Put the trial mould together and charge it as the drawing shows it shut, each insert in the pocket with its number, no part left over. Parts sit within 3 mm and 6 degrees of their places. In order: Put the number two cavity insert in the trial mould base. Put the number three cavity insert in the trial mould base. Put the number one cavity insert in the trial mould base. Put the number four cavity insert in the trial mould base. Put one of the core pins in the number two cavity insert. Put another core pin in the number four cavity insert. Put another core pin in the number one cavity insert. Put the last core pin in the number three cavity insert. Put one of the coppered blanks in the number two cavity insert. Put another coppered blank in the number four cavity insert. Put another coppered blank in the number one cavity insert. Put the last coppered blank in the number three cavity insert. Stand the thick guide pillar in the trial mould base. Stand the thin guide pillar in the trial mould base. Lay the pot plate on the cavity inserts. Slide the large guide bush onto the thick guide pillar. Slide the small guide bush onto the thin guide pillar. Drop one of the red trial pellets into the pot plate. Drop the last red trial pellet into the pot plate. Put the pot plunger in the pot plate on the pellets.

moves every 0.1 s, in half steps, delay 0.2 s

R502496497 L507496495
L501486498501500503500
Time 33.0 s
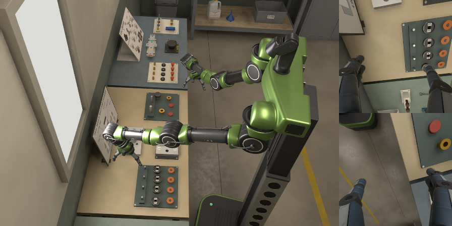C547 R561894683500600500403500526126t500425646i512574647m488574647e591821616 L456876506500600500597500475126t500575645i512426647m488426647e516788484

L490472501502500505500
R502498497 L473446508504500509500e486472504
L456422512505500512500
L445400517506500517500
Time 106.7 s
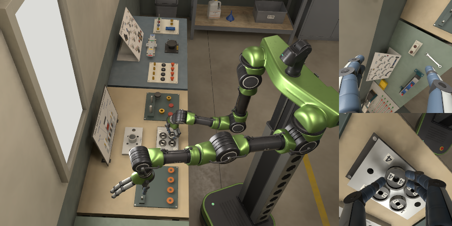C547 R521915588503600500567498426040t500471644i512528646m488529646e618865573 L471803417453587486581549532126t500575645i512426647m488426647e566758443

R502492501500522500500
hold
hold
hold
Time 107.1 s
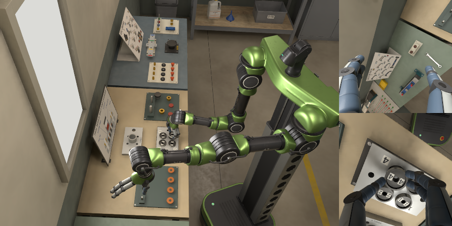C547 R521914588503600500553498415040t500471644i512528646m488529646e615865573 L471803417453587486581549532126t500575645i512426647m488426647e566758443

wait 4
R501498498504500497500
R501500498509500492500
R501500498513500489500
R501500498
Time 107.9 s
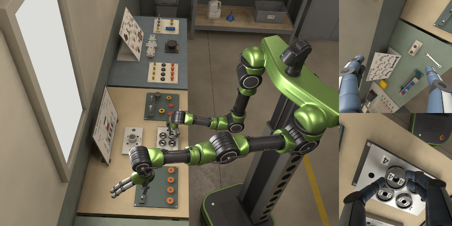C547 R521914588504600500553498415040t500471644i512528646m488529646e615865573 L471803417453587486581549532126t500575645i512426647m488426647e566758443

R500502500505498496500
R503502499501492498500
R503502499500484500500
R504502500500474500500
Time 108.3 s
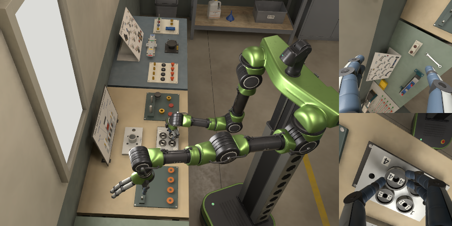C547 R521914588509599506553500415040t500471644i512528646m488529646e612865573 L471803416453587486581549532126t500575645i512426647m488426647e566758443

R503500499499468502500
R503500499499464502500
R501500498499464502500
R503502499500466500500
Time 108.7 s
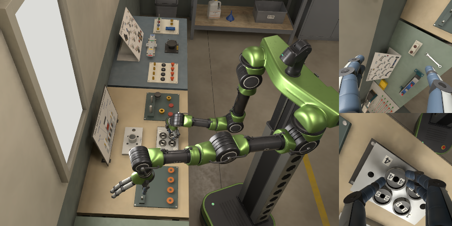C547 R521915588508599507563500423040t500471644i512528646m488529646e614865573 L471803417453587486581549532126t500575645i512426647m488426647e566758443

R503502499500474500500
R502502501500482500500
R503504499499488502500
R503504499
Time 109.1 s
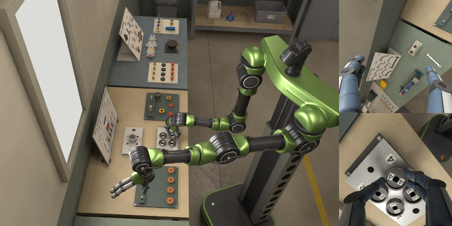C547 R521916587507599508577500437040t500471644i512528646m488529646e618865573 L471803417453587486581549532126t500575645i512426647m488426647e566758443

R503504499
hold
hold
hold
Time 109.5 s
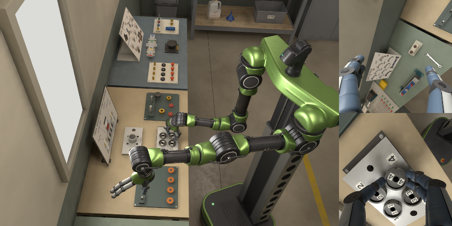C547 R521917587506599508581500441040t500471644i512528646m488529646e619865573 L471803417453587486581549532126t500575645i512426647m488426647e566758443

R503498499t500518495i500485496m500485496
Rt500506499i500495499m500495499
Rt500499500i500501500m500501500
Rt500498500i500502500m500502500
Rt500497500i500503500m500503500
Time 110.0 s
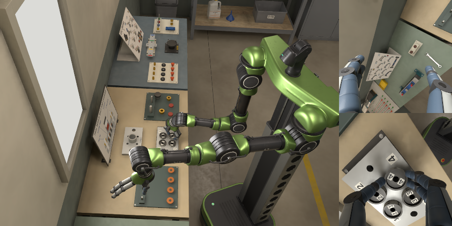C547 R521918587506599508581500441042t500470645i512529646m488529646e619865573 L471803417453587486581549532126t500575645i512426647m488426647e566758443

hold
Rm500502500
Ri500502500
Rt500499500
Rm500501500
hold
Rt500499501
Rm500501501
Ri500501500
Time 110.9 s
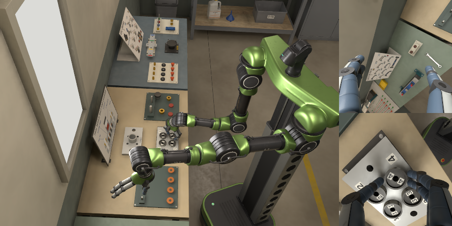C547 R521917587506599508581500441051t500465646i512533646m488534647e619865573 L471803416453587486581549532126t500575645i512426647m488426647e566758443

hold
R502494501
R502484501
R502476501
R503472499
R503476499
R503480499
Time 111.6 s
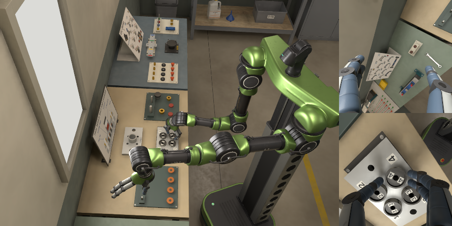C547 R521915587506599508581500441052t500465646i512534646m488534647e619865573 L471803417453587486581549532126t500575645i512426647m488426647e566758443

R502486501
hold
hold
hold
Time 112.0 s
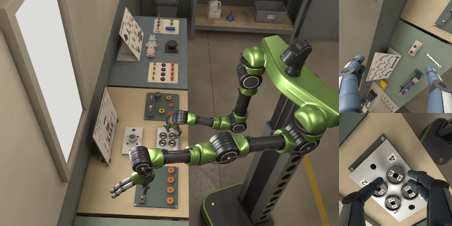C547 R521912587506599508581500441052t500465646i512534646m488534647e619865573 L471803416453587486581549532126t500575645i512426647m488426647e566758443

R496488491t500504500i500496501m500495500
R486480476t500512500i500488501m500487500
R468474447499500502500t500512500i500488500
R450476421t500512500i500488500m500489500
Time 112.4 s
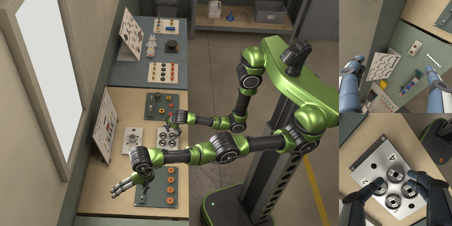C547 R520910586506599508580500441044t500469646i512530647m488530647e617865573 L471803417453587486581549532126t500575645i512426647m488426647e566758443

R437480400496500503500t500507498i500494498m500494498
R430484392495500504500t500503500i500497500m500496500
R428488388494500503500t500505499i500496499m500495499
R429490386494500503500t500511497i500491498m500491498
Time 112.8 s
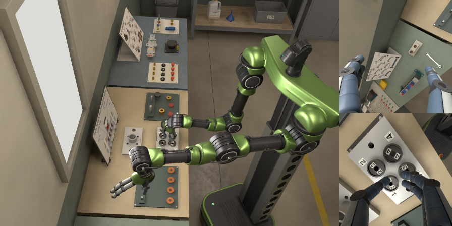C547 R511907571504600507581501441021t500481645i512519646m488519646e607865572 L471803416453587486581549532126t500575645i512426647m488426647e566758443

R429494386494500503500t500502500i500498500m500498500
R429498386495500504500t500496501i500501501m500503501
R428502388495500504500
R428504388495500504500t500496501
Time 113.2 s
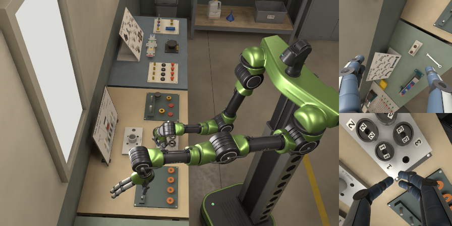C547 R499906554503600504580500441011t500486644i512515646m488514646e596863567 L471803416453587486581549532126t500575645i512426647m488426647e566758443

R431506390494500503500m500501500
R436506397495500504500i500501500
R451508420495500504500
R465510444
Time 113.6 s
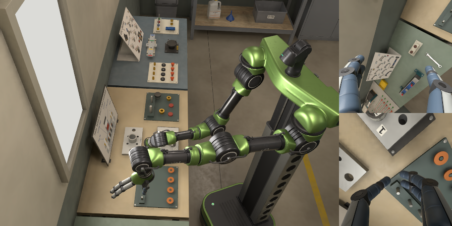C547 R487908535501600502580500441020t500481645i512517647m488518647e582858559 L471803416453587486581549532126t500575645i512426647m488426647e566758443

R481512469
R491510483
R498506495
hold
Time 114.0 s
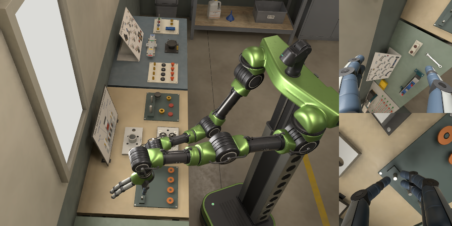C547 R481910525500600501580500440020t500481645i512518647m488518647e573852552 L471803416453587486581549532126t500575645i512426647m488426647e566758443

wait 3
R502498501
hold
hold
R499510502
R499522502
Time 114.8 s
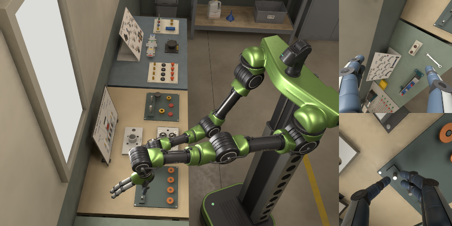C547 R480910525500600500580500441020t500481645i512518647m488518647e573852552 L471803416453587486581549532126t500575645i512426647m488426647e566758443

R499528502
R501528503
R502520501
R502514501
